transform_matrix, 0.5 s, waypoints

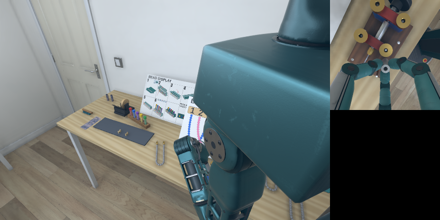R 307 -110 88, -11 -25 -96, -66 74 -12, 12, tips 0 -14 153, 13 8 152, -11 7 152. Base. Camera -87 198 738, 79 -27 -56, -34 -94 -3
matrix: -0.745 -0.658 -0.105 0.307 -0.620 0.743 -0.252 -0.110 0.244 -0.123 -0.962 0.088; gripper: 0.012; thumb: 0.000 -0.014 0.153; index: 0.013 0.008 0.152; middle: -0.011 0.007 0.152
base: 0.000 0.000 0.000

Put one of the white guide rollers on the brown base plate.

matrix: -0.745 -0.658 -0.105 0.306 -0.620 0.743 -0.252 -0.109 0.244 -0.123 -0.962 0.062; gripper: 0.000; thumb: 0.000 -0.007 0.150; index: 0.007 0.002 0.147; middle: -0.004 0.003 0.148
base: 0.000 0.000 -0.001
